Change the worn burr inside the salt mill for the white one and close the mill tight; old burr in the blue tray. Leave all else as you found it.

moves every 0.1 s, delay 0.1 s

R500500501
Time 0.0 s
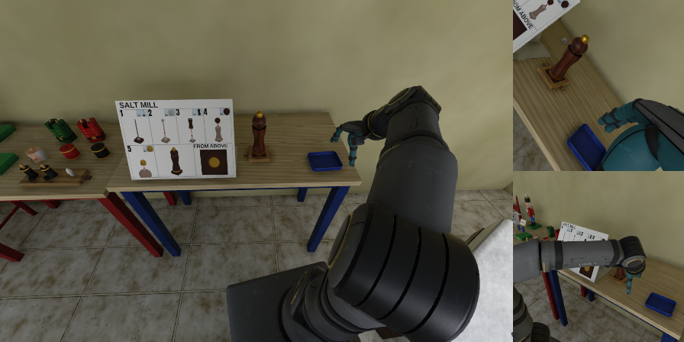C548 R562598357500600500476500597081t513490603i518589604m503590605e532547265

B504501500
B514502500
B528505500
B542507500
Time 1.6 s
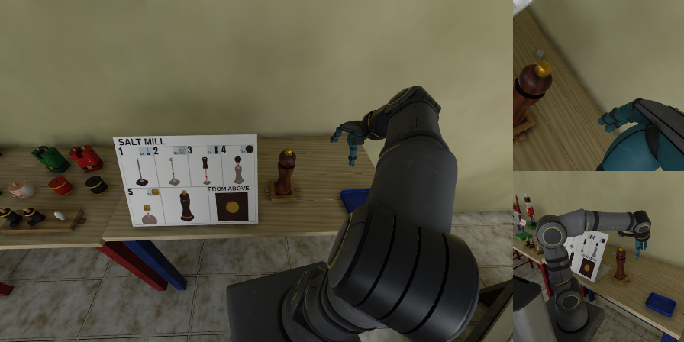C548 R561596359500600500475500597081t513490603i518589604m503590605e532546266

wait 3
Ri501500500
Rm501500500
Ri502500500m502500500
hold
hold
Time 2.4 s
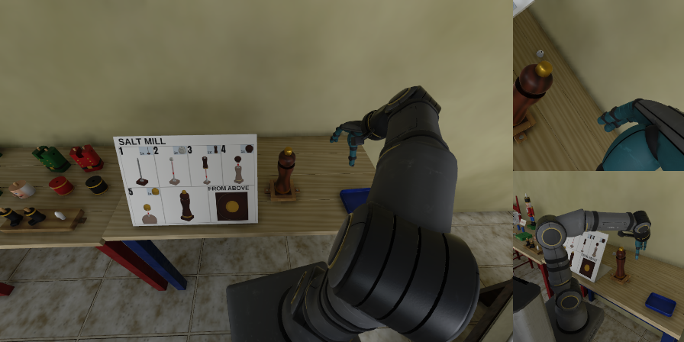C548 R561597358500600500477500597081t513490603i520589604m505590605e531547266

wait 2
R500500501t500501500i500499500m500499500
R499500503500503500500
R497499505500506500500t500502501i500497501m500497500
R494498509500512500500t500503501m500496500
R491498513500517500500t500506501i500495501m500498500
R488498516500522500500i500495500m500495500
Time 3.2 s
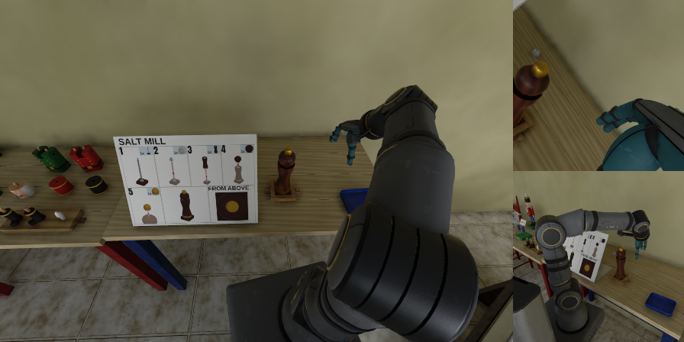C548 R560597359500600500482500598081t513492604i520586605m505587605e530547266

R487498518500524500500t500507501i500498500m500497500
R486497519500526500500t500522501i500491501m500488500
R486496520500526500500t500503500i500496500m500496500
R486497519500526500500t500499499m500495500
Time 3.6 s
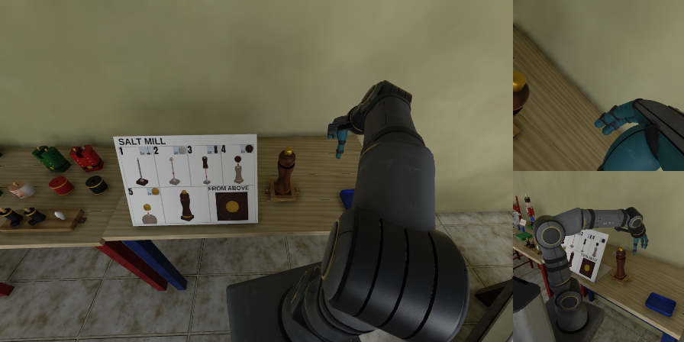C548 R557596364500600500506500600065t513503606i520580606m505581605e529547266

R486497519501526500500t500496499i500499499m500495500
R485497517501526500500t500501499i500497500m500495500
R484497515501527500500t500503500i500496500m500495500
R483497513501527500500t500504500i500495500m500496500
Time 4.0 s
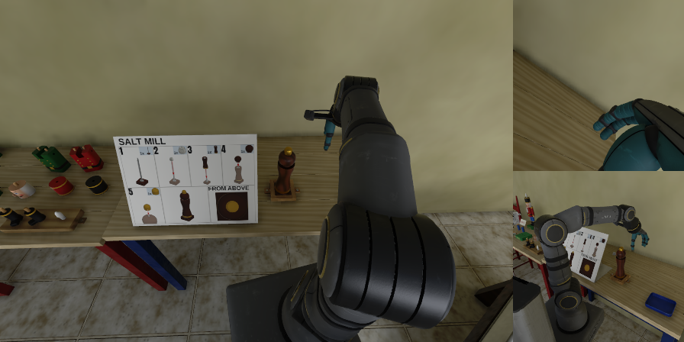C548 R552595369500600500533500594058t513504605i520576605m505574605e528547268

R483497511500527500500t500504500i500496500m500496500
R483497509500526500500i500496500m500497500
R482497508500526500500t500504500i500496500m500497500
R481497506501526500500t500507500i500496500m500496500
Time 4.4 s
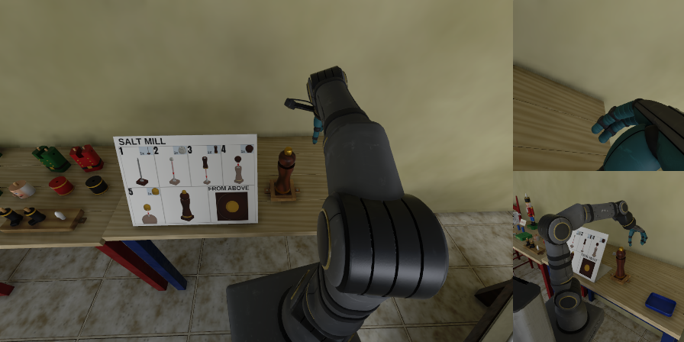C548 R547594373500600500558500581049t513508605i520570605m505569605e529547272

R480497504501527500500t501519497i500491499m500490498
R480497501500527500500t500501500i500499500m500499500
R479497499500527500500
R479497498500526500500m500505501
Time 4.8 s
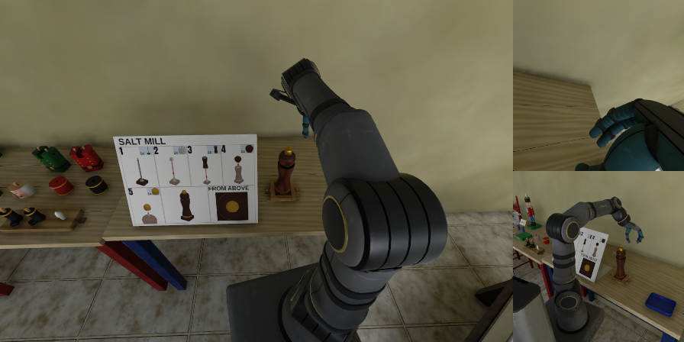C548 R541594374500600500579500562030t513520604i520564605m505562604e532547278

R478497497500526500500m500502500
R478497496500526500500
R478498496500526500500
R479499496500526500500
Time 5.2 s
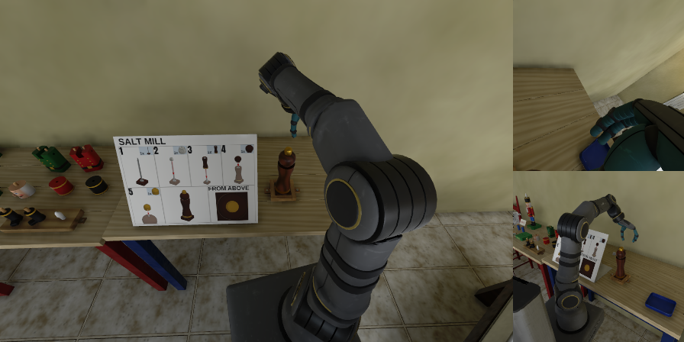C548 R534592373500600500593500537041t513513605i520567605m505566605e535549286

R480501496499526500500
R483504497499526499500e501514533
R487507497499525500500
R492508498500521499500
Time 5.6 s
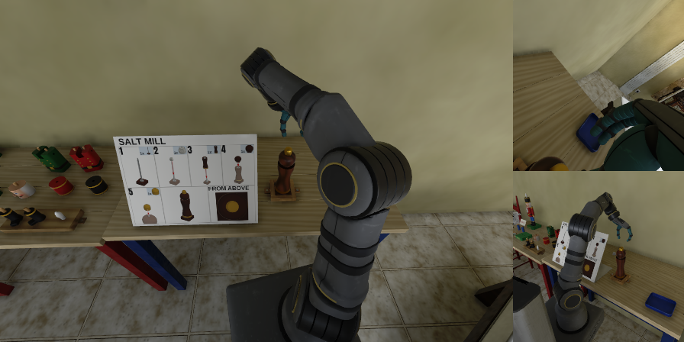C548 R528592372500600500599500510042t513513605i520567605m505566605e536552296

R495508499500516500500
R498506500
R499504500500505500500
hold
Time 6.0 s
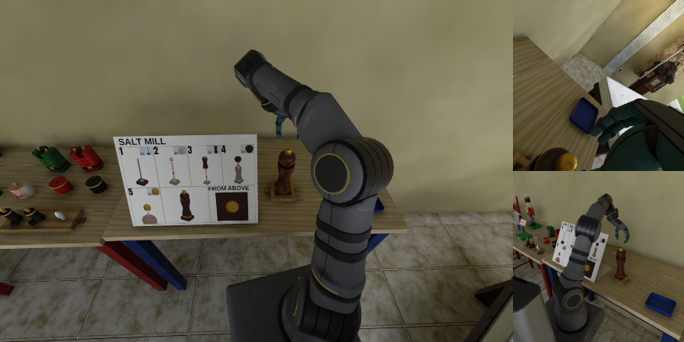C548 R525595371500600500599500490042t513513605i520567605m505566605e535555302

hold
hold
hold
R501502501500503500500i500499500
R501504501500507500500t500502500i500498500m500498500
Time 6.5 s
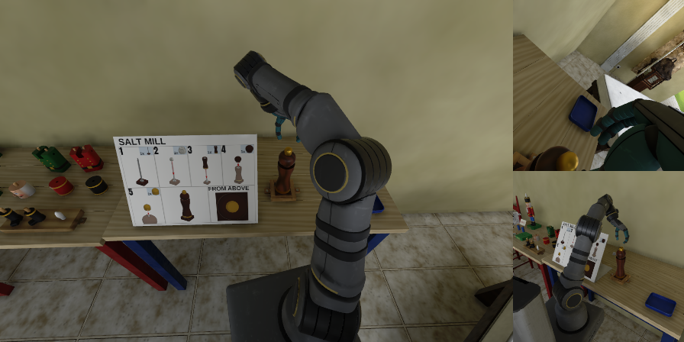C548 R525596371500600500599500488042t513512605i520567605m505566605e535555302

R501509501500513501500t500506500
R501514501500517501500t500502500i500498500
R501518500499518501500t500504500i500497500m500498500
R501521501500516500500t500499500i500499500m500499500
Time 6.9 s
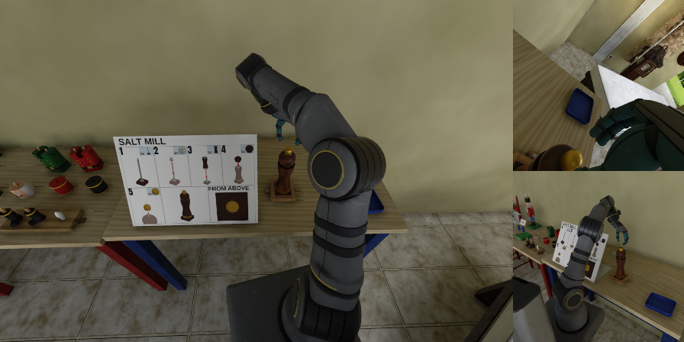C548 R525598371500600500597500475036t513516605i520564605m505565605e535557305

R501523500500512500500
R500523500
R501517500
hold
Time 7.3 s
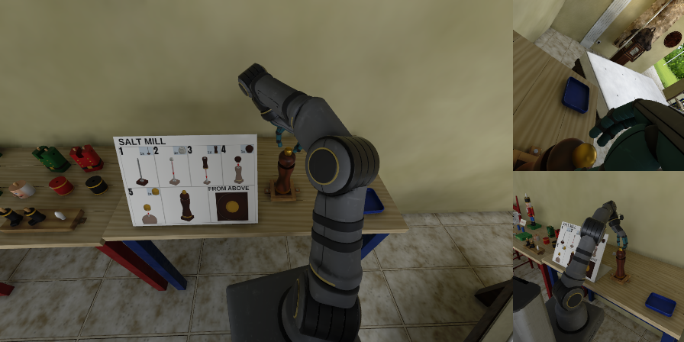C548 R526605371500600500593500463036t513515605i520564605m505564605e535559308

hold
Rt500503500i500497500m500497500
Rt500505500i500495500m500495500
Rt500505500i500495500
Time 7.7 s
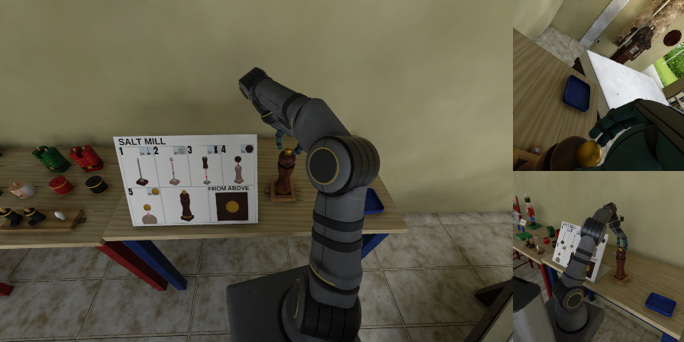C548 R526607371500600500593500463033t513516605i520562605m505562605e535559308

Rt500505500i500495500m500495500
Rt500505500i500494500m500495500
Rt500505500i500494500m501500500
Rt500505500i500494500m500502500
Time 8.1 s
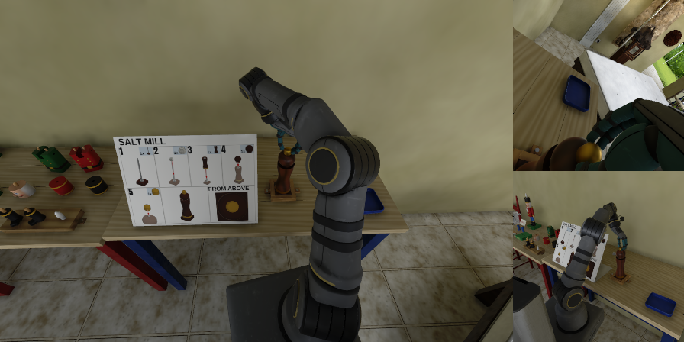C548 R526607371500600500593500463022t513522605i520555606m505557605e535559308

Rt500503499i500498499m500498499
Rt501511497i499494498m500493498
Rt501518494i498490497m500489497
Rt501518494i499490497
Rt501518494i499490497
Rm499491497
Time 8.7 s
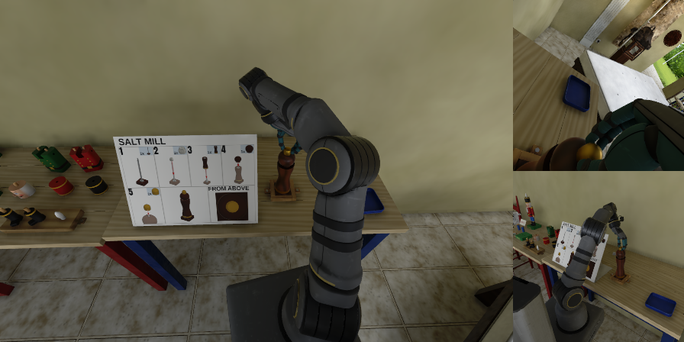C548 R526607371500600500593500463017t513525604i520553605m506556605e535559308

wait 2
R500500500499489500500
R500500500499477500500
R500499500500458500500t501515495i498492497m500492497
R500499500500444500500
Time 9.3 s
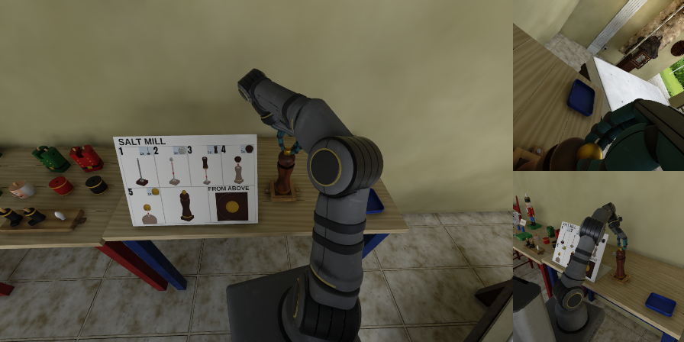C548 R526607371500600500597500475017t513525604i520553605m505556605e535558307

R501499499500433500500
R500499499500429500500m500493498
R500500499500427500500t501517494m500492497
R500500499500427500500t501519493i499490497m500491497
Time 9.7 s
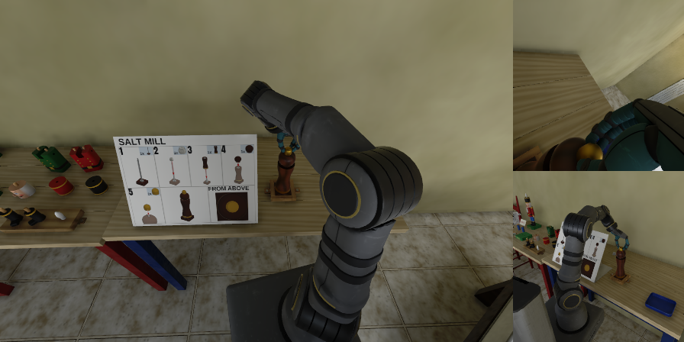C548 R526607371499600499590501543017t514525604i520553605m505556605e535550290

R501500499500428500500t501521492i499489496m499489496
R501499500501430500500
R502499501502432501500e502500475
R502499502502434501500
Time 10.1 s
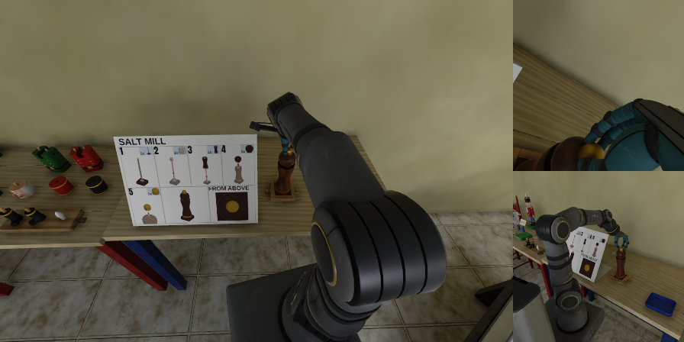C548 R525607371501600497535502594016t514526604i521552605m504556605e528547271

R502499502502434501500
R502499502501433501500
R501499503501437502500
R500499503501445502500
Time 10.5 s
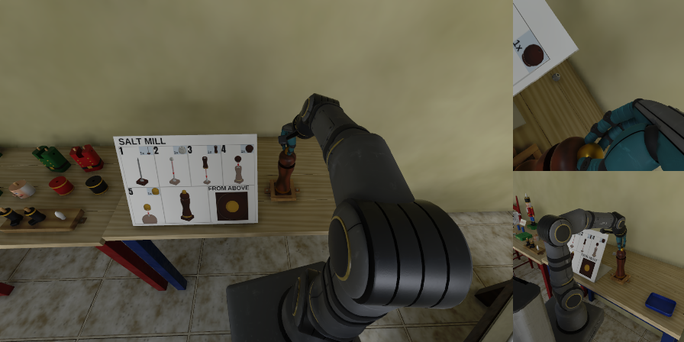C548 R526607370502600499466502594016t514526604i521552605m504556605e531547270

R500499503501460502500t500510497i499495499m501494498
R500499502501476502500t499500500i500499500m500499500
Rt500499500i500501500m500501500
Rt500499500i500501500m499502500
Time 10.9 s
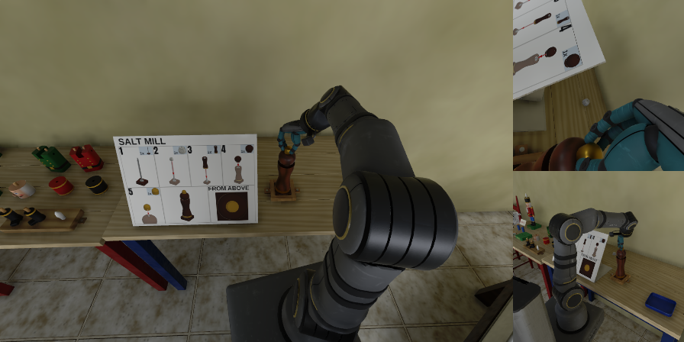C548 R526607371501600501430500572018t515524604i521553605m504556605e534547277

Rt500499500i500502500m500503500
Rt499498500i500503500m500503500
Rt499493500i499507500m501505500
Rt498492500m501503500
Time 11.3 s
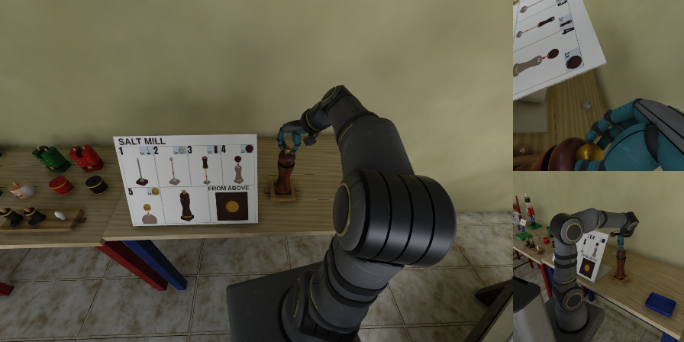C548 R526607371500600501429499570023t515522604i521556605m504560605e535547278

Rt498493500i499505500
Rt498497500
Rt499500500
Rt500502500
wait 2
R500500500499511500500
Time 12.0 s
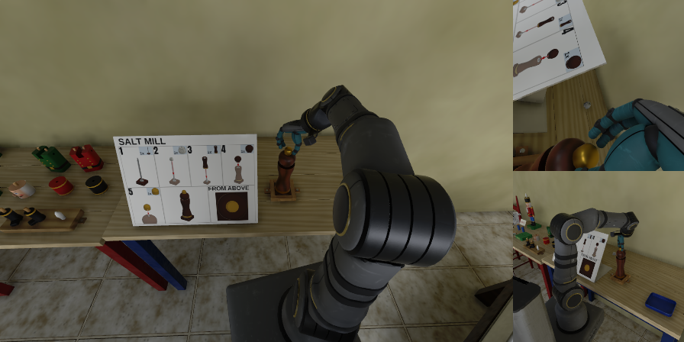C548 R526607371500600501429499570033t513516605i520562605m505562605e535547278

R500500500499523500500
R500500500499541499500
R500500500499554499500
R500500500500562499500
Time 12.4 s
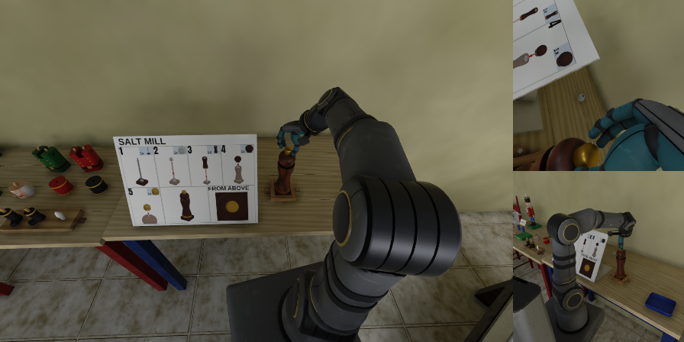C548 R526607371500600499443501582033t513517605i520562605m505562605e534547275

R500500501501564500500
R500500501501565500500
R500500501501566499500
R500499502501569499500
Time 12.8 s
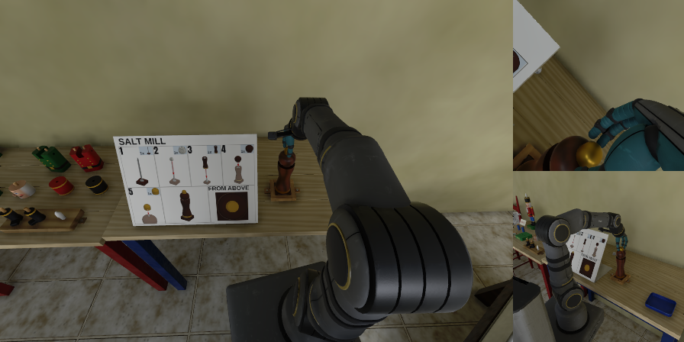C548 R526607371499600498506502600033t513517605i520562605m505562605e530547268

R501498502502571498500
R502498503502573498500
R502497502502574498500
R502498502501574498500
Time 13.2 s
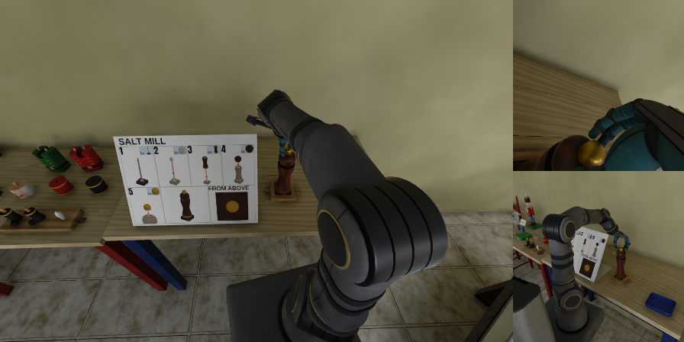C548 R526607371498600498572502570033t513517605i520562605m505562605e531547277

R501499501500574498500
R501500500499568498500
R501501500498558498500
R501501499498542499500t500505500i500495500m500495500e499522538
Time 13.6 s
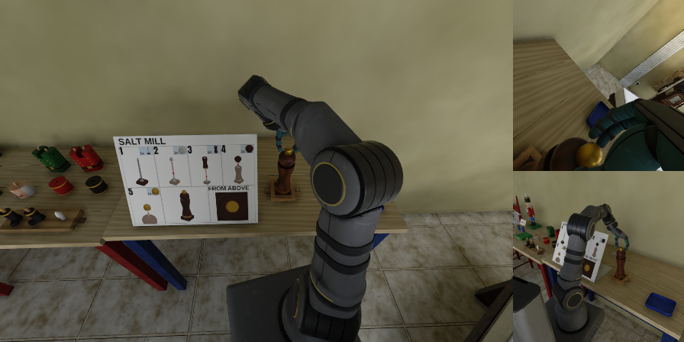C548 R526607371498600501600502499033t513517605i520562605m505562605e533553297

R500501499499525499500
Rt500505500i500495500m500495500
Rt500504500i500495500m500495500
R500500500t500504500i500495500m501500500
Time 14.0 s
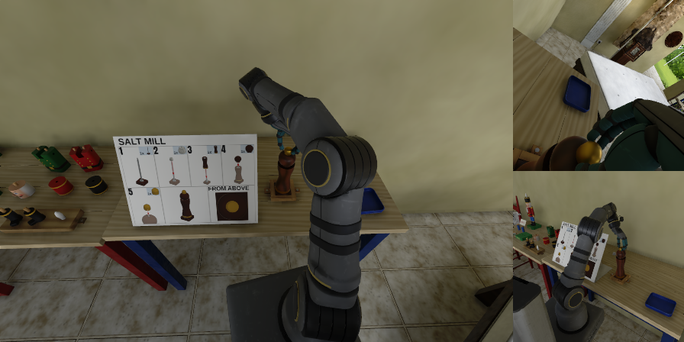C548 R526607371500600500593500463024t513521605i520557605m505558606e533558306

Rt500504500i500495500m500501500
Rt500503499i499499499m500497499
Rt500507498i499496499m500494499
R501500500500499500500t500505499i499497499m500495499
R501500500500489500500t501507498i499496499
R501500500500476500500t501508498i499496499m500496498
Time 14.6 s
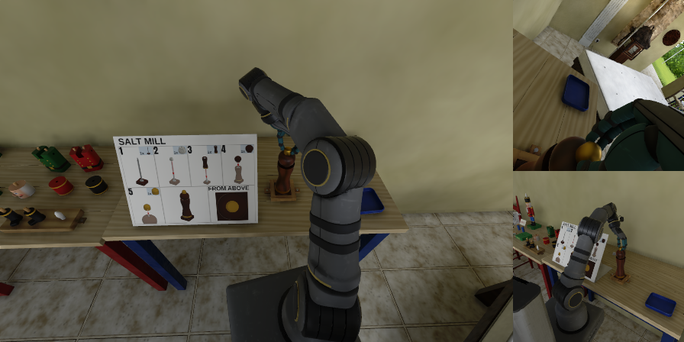C548 R526607371500600500593500463019t513523604i520555605m506556606e533558307

R500500500500457501500t501509497
R500499500500442500500i500495498m500496498
R500499500500431500500
R500499500500426500500m500495499
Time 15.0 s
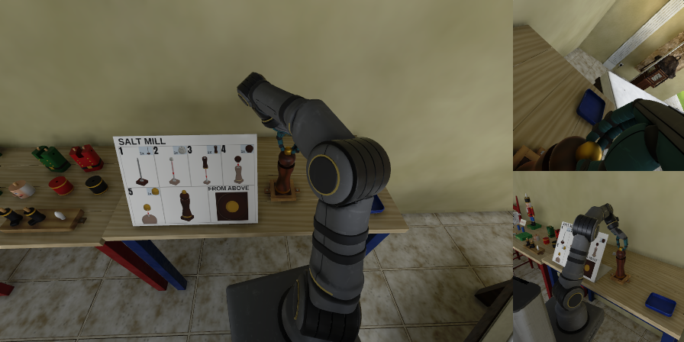C548 R526607371499600500600501497019t514524604i520555605m506555605e534553298

R500500500500425500500t500510498i499494499
R500500500500425500500t500512497m500494498
R500500500500427500500
R501499501501430500500i499494498
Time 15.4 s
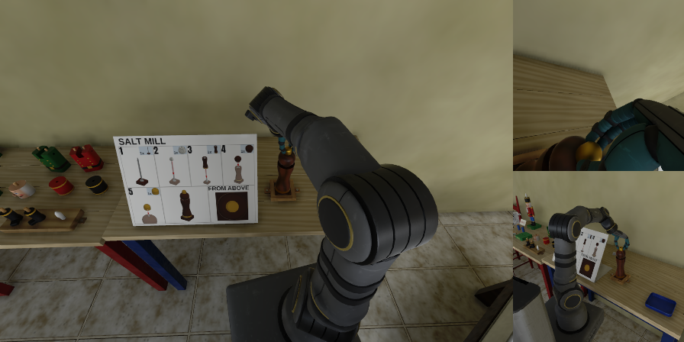C548 R526607371499600498572502569018t514524604i520554605m506555605e531547277

R501499501502434500500
R501499502502436500500
R501499502502436501500
R501499502501433501500
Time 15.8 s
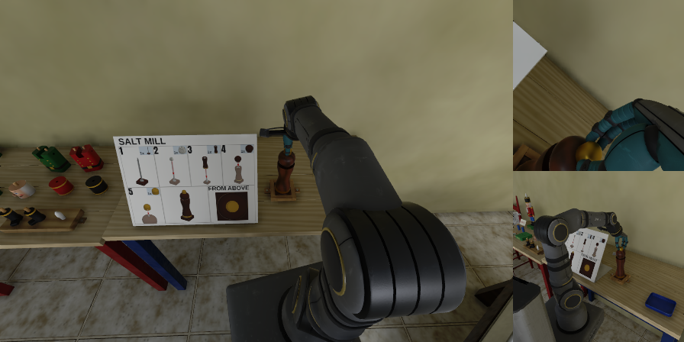C548 R526607370500600498507502600018t514524604i520554605m506555605e530547268

R501499502501430501500
R500499502501426501500
R500499502501424501500
R499499502501423501500
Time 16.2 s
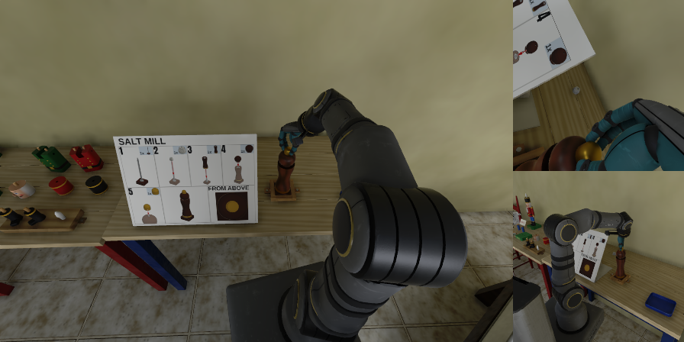C548 R526607371501600499440502580018t514524604i520554605m506555605e534547276

R500499502500423501500
R500500501499424501500
R501500501499427501500
R501500500499437501500
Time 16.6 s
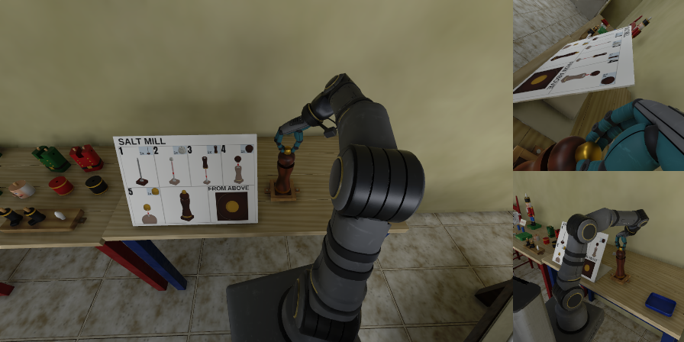C548 R526607371501600501401501511018t514524604i520554605m506555605e538552294

R501500500499451501500t499508498i499496499m500496499
R500500500499469500500t500502500i500499500m500499500
Rt500499500i500501500m500501500
R500500500t500499500i500501500m500502500
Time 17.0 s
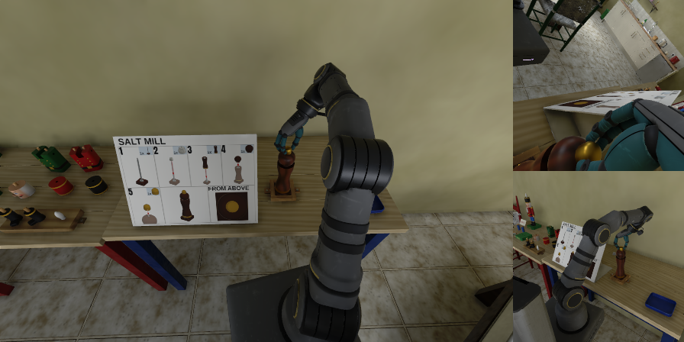C548 R526607371500600501411500454019t514523604i520555605m506555605e540560308

R500500500500502500500t499498500i500502500m500502500
R500500500500514500500t500498500i500503500m500503500
R500499500500529500500t499495500i500505500m500505500
R501499500500547500500t499495500
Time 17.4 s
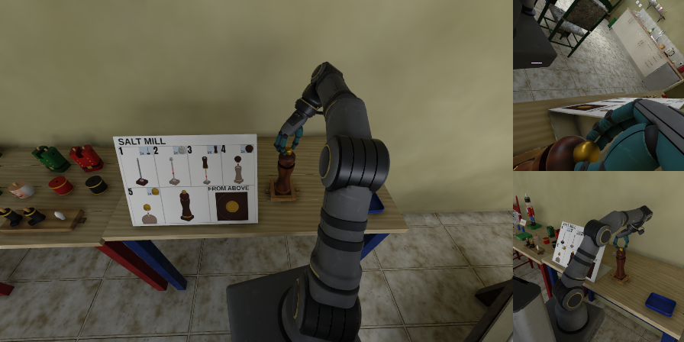C548 R526607371500600501412500452025t514520605i520557605m506558605e540560308

R500499500500561500500t499497500i500503500
R501499500500570500500
R501500500500574500500
R501499500500575500500
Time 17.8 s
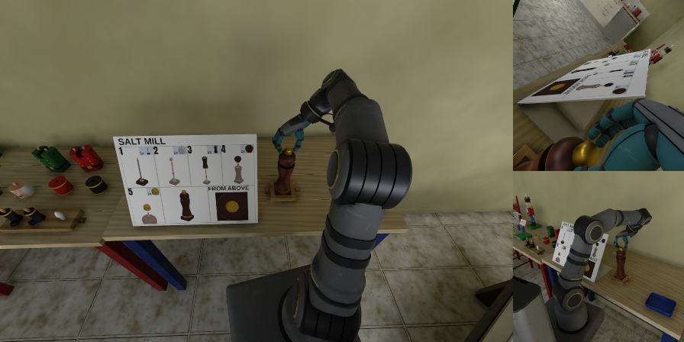C548 R526607371501600500400501506033t513517605i520562605m506562605e539552296

R501500499500575500500
R500499499501574500500
R500499500501572500500
R500499501502569500500
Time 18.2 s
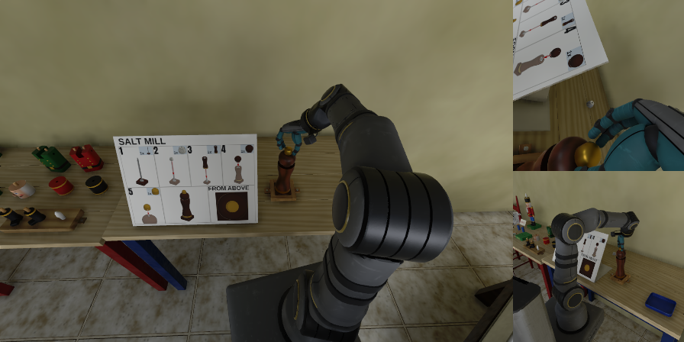C548 R526607371501600498436502576033t513517605i520562605m506562605e534547277

R499498502502566500500
R499499501501564499500e484500490
R499499501501564499500
R500499502501566498500
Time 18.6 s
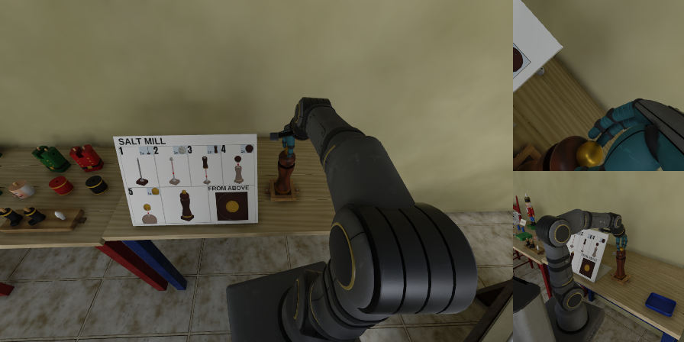C548 R526607371499600498503502600033t513517605i520562605m506562605e531547268

R501498503501570498500
R501498503501573498500
R502497503501575498500
R502497502501576498500
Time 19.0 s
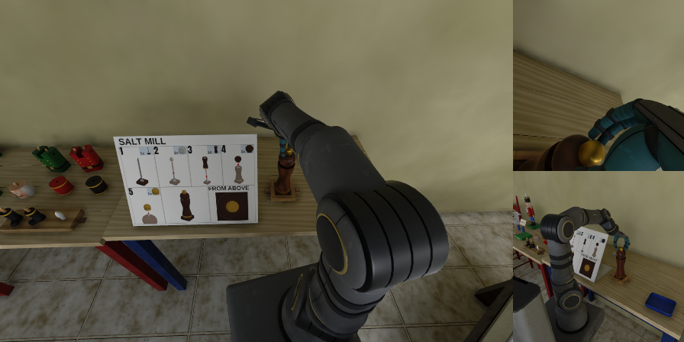C548 R526608371498600498568503573033t513517605i520562605m506562605e530547276

R501498502500576498500
R501499501500571498500
R501501500499561498500
R501501499499545498500t500506500i500495500m500495500
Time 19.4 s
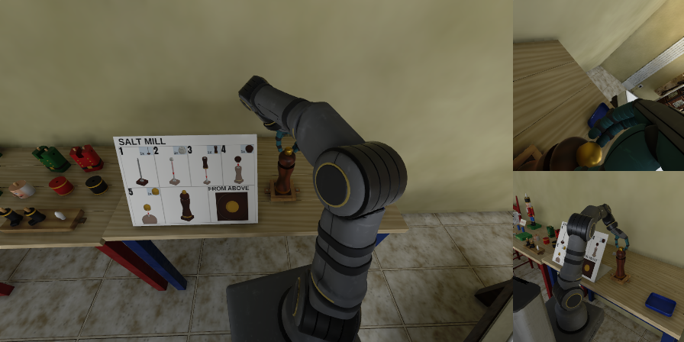C548 R526607371498600501600502502033t513517605i520562605m506562605e534553297

R501501499498528499500
Rt500506500i500495500m500495500
R500500500499505500500t500505500i500495500m500494500
Rt500504500i500495500m500499500
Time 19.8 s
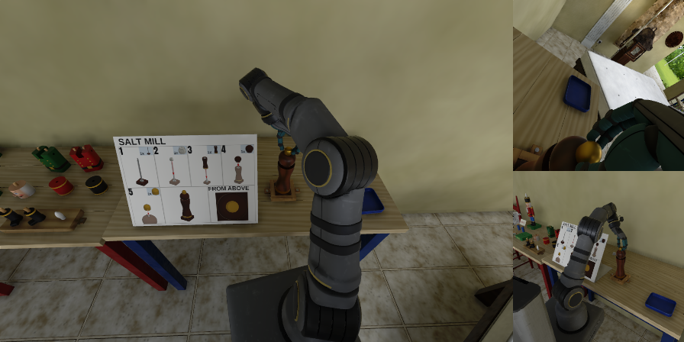C548 R526607371499600500593501463023t513522605i520557605m506558606e533558307

Rt500501500i499499500m499499500
Rt500506498i499498499m499497498
Rt501511497i499496499m499494498
R500500501500499500500t501509497
R501499500500490500500t501509498i499495499m500494498
